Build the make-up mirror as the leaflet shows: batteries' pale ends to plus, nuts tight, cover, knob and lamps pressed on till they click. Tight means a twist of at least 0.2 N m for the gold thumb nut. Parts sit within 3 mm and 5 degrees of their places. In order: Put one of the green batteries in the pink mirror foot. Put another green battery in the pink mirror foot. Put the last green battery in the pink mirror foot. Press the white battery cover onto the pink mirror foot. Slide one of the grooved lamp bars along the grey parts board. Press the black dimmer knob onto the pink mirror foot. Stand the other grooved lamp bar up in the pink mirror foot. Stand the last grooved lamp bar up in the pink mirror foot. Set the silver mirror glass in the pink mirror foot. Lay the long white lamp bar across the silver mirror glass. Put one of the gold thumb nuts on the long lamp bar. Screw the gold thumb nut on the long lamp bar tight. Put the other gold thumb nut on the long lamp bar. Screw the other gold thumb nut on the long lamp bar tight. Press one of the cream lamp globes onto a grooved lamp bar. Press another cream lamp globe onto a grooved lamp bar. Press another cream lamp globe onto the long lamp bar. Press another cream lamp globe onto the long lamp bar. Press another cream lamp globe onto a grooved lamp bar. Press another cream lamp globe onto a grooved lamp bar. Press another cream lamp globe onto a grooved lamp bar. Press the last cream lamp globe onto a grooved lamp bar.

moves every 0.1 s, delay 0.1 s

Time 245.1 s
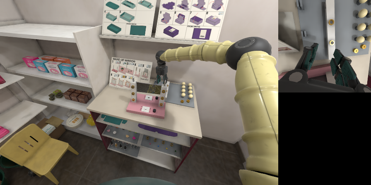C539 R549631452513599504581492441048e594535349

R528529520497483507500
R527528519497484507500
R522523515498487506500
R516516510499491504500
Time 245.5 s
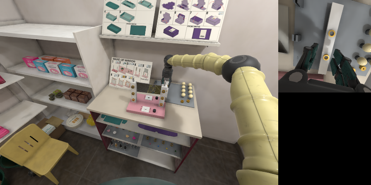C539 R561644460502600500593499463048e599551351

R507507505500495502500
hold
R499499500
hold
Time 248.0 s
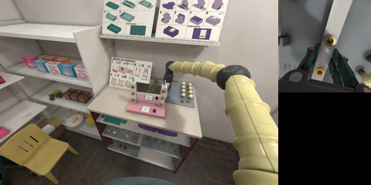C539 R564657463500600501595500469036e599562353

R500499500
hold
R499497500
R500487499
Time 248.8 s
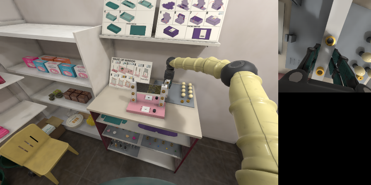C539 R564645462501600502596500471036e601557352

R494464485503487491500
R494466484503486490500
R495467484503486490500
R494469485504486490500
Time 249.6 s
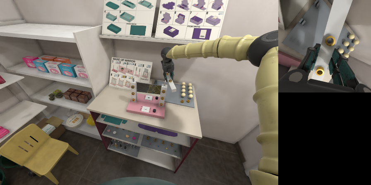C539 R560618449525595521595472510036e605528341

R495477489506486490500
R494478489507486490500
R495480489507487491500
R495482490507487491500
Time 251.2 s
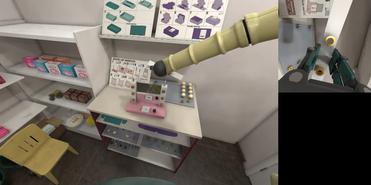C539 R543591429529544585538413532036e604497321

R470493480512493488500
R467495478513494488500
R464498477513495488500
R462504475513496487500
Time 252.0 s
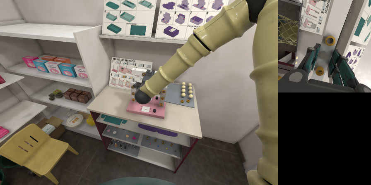C539 R516592411524503597502400502036e572494331

hold
hold
hold
R499500500501500500500
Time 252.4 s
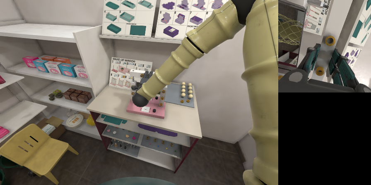C539 R514593410524501597500400501036e567495332

R499503500
R500509500
R500513500
R499516500500499500500
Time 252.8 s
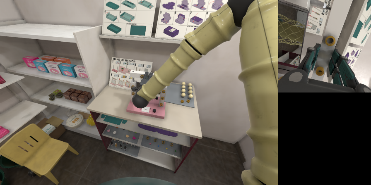C539 R514596410524500597500400500036e566497334

R499516500
R500516500
R500517500
R500516500
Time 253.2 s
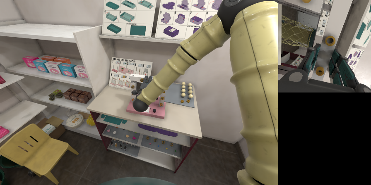C539 R514603410524500597500400500036e565502338

R500512500
R500506499
hold
hold
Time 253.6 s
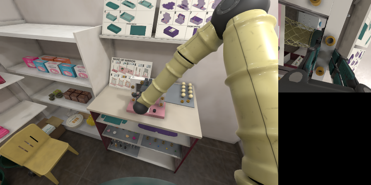C539 R514607410524500597500400500036e563506341

hold
R500501500500500500512
hold
hold
hold
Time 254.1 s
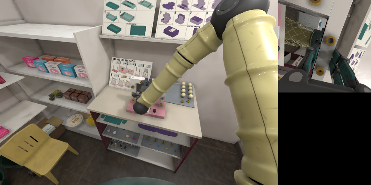C539 R514607410524500597500400500047e563506341

hold
hold
hold
hold
R497500488
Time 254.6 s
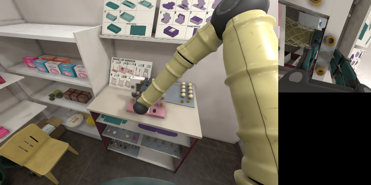C539 R514607410524500597500400500048e563506341

R495501477499500500500e494496498
R503502471494501503500e507491493
R514504470488502505500e527488489
R528507473485503506500e543488485
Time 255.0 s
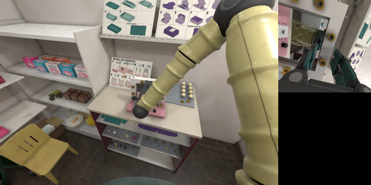C539 R515608400524506597503400506048e564504339

R537510476483503507500
R542512481483502507500
R545514484482501506488
R547516489482501506500
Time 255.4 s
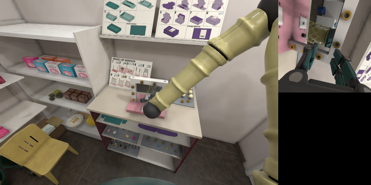C539 R531613390526532591512405530048e585499331

R547517493482501506500
R544518498482501505500
R541519503482501505500
R538519507482501505500
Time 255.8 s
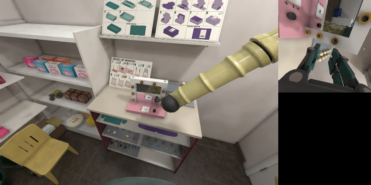C539 R551621388523557579520418553036e611498319

R535519510481501505500
R532520513481501505500
R529519516482501505500
R527519519482501506500
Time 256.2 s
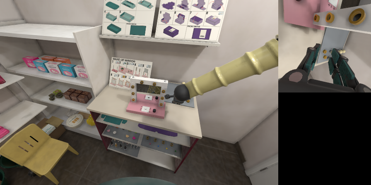C539 R564628393519576563526435571036e622498310

R526520522482502506500e495502507
R525520525482502505500e498511513
R524520527483502506500e507523516
R524520529483502506500e519537517
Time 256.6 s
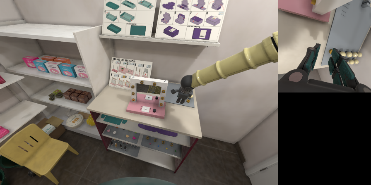C539 R576637402513591540533458585036e621500313

R524521530483502506500
R524522532483502507500
R523520532484502506500
R518516526487502505500
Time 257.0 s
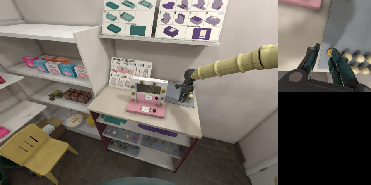C539 R587647418503599512539488591036e629519321

R512511518491502503500
R506505509496501501500
hold
hold
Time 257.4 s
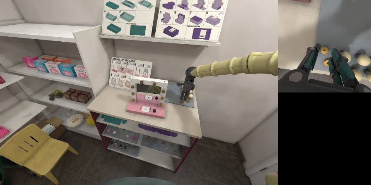C539 R592652425499600500541501591036e629532328

hold
R499509500
R500519500
R500523499
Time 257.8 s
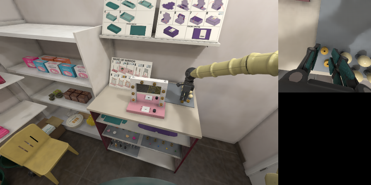C539 R592654425499600500541500591036e629533329

R499520499
R499512499
hold
hold
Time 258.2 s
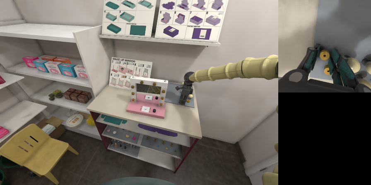C539 R592661425499600500541500591036e629537331

R499499500500500500481
hold
hold
hold
hold
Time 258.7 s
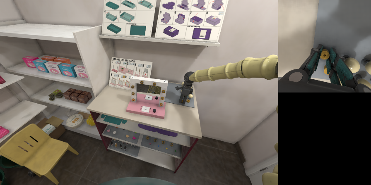C539 R592661425499600500541500591022e629537331

R500500499500500500494
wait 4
R500489500
R499477500500499500500
R495465499500495500500e501482491
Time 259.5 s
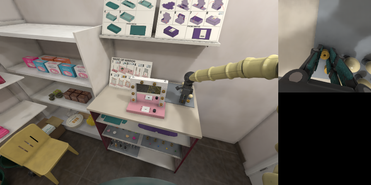C539 R592660424499600500541500591022e629537330

R490459498500490500500e500479490
R486456498500486500500e500479489
R484457496500484500500
R481458495500483500500
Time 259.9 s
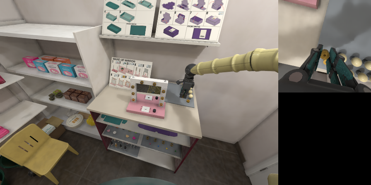C539 R589643424499600501528499596022e630528326

R479457496500483500500
R476458495499482500500
R474459494499482500500
R473460493500482500500
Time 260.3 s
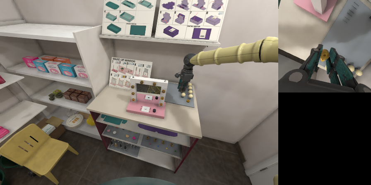C539 R580624422499600501502499600022e630521322

R473460492500483500500
R472462492500483500500e491483496
R471464493499482500500
R471467492499482500500
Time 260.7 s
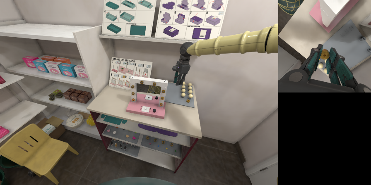C539 R568607418499600501475498597022e627514319

R472470492500483500500
R473476491500483500500
R472481490500483500500
R471488488499483500500
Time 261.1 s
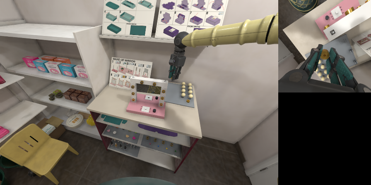C539 R557595415499600501453499588022e624509319

R472495487499483500500
R477500489500486500500
R484501492500491500500
R492500495500496500500
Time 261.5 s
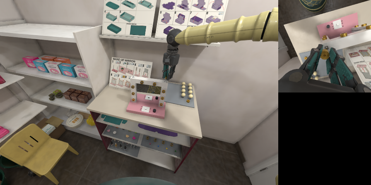C539 R544591409499600500431499572022e621508320

hold
hold
hold
hold
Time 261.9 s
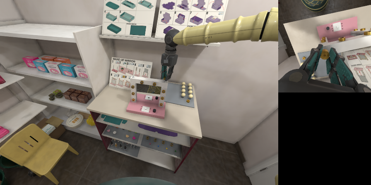C539 R542592408499600500428499569022e620508320

hold
R500504500
R500507501500499500500
R500510501
R499511500
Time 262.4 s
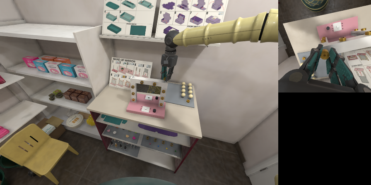C539 R543593408499600500428499569022e620509321

R499508500
hold
hold
R499502500500523500507e493491498
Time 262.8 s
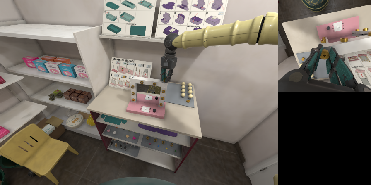C539 R542596408499600500427499569022e620510322

R499502500500545500500
R499502500500553500500e483479495
R499502500500554500500
R499502500500554500500e479478494
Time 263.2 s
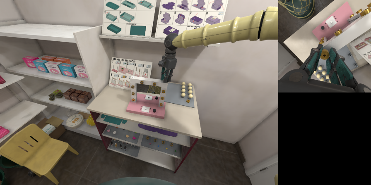C539 R543596408499600500472500596022e616504320

R499502500500554500500
R499502500500554500500
R499502500500553500500e472476495
R499502500499554499500
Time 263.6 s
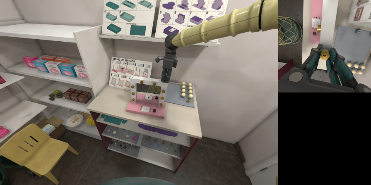C539 R543596408499600500551500586022e608495317

R498502500499554499500
R498502500500553499500e466479494
R499501500500554500500
R499501500500554499500e461480494
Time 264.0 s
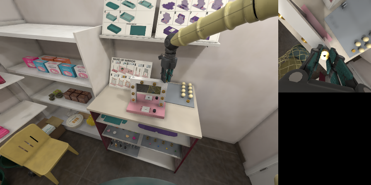C539 R542596408499600500597501523022e595485314

R499501500499553499500
R498501500500554499500e456483494
R498501500500554499500
R498501500500552499500e465490496
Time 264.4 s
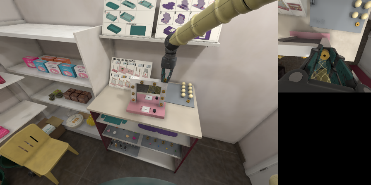C539 R543596408499600500584501445022e579477312

R499501500500551499500e481496499
R499501500499551500500e493499500
R499501500499551500500e498500501
R499501500500551500500e500500501
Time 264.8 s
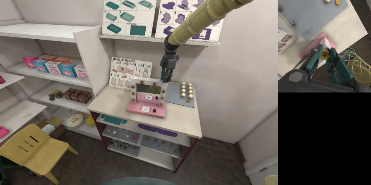C539 R543596409499600500520500402022e570475310

R498501500500551500500e501501501
R498501500499550500500e500501501
R498501500500550500500e500501501
R498501499500538500500e501501501
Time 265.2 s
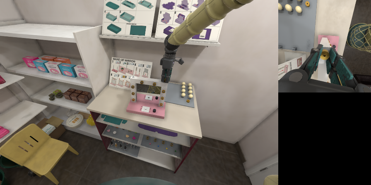C539 R543596409499600500447500415022e569475310

R498501500500517500500
hold
hold
R499501500500477500511
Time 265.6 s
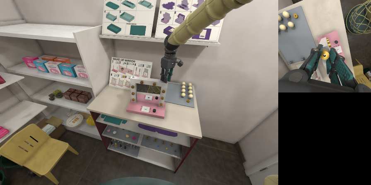C539 R543596409499600500421500438022e569475310

R499501500500454500500
R500501500500445500500
R500500500500444500500
R499499500500444500500
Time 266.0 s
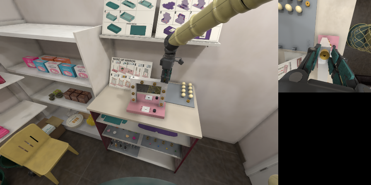C539 R542597408499600500465500406033e582479312

R499499500500445500500
R500500500500446501500e534521506
R501500500500446501500
R500500500500445500500
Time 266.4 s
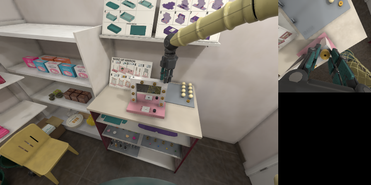C539 R542596408499600500547500412033e598487315

R499500500500445500500
R499500500500445500500
R500500500500446500500
R500500500500446500500
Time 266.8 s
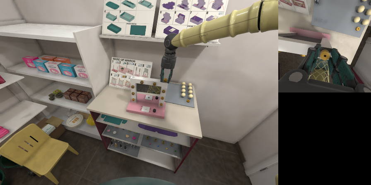C539 R542596408499600500597501475033e611498318

R499500500500445500500
R499500500500445500500
R500501500500445500500
R500501500500446500500
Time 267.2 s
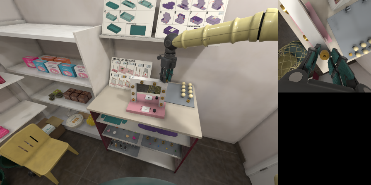C539 R542596408499600500583500555033e619508321

R500500500500448500500
R499500500500448500500
R499500500500448500500
R499500499499448500500
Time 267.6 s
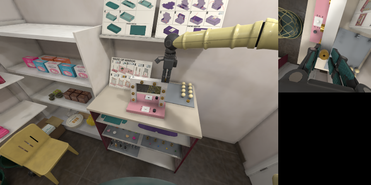C539 R543596408499600501518500598033e624516323

R500500500500447500500
R500500500500448500500
R500500500500448500500
R499500500500448500500
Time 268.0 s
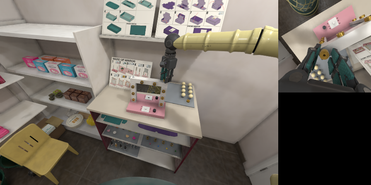C539 R543596408499600500442499582033e628523325

R499500500500448500500
R499500499500448499500
R500500499500447499500
R499500500500457500500
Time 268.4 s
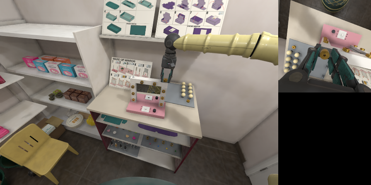C539 R543596408499600500401499516033e630529326

R499500500500479500500
R500500500500505500487
R499499500500530500500
R499499500500547500500
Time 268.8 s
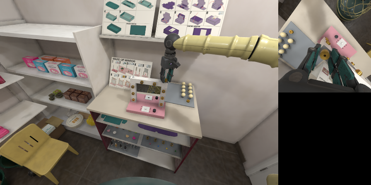C539 R542596408499600500402499483031e631532327

R499500500500552500500
R499500500500553500500
R499500500500553500497
R499500500500552500500
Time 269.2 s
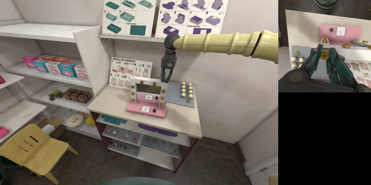C539 R543596408499600500416499554022e629526326

R499500500500552500500
R499500500500553500500
R499500501500553500500
R499499501500552500500
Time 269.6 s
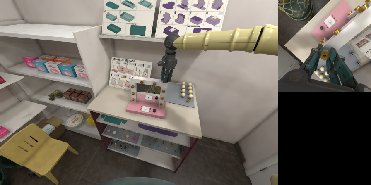C539 R543596408499600500470500595022e626520324

R499499501500552500500
R499499501500552499500e487478495
R499499501500553499500
R499499501500554500500
